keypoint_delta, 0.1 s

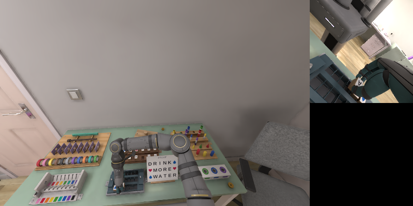R -170 659 230, 0 100 0, 7 0 -100, 17, tips 13 25 104, 18 54 105, 4 54 106. Base. Camera 723, 0 53 85, 100 0 0

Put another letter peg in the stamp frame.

R501506501501499485499499514t502518494i499489496m500493498 B500500500
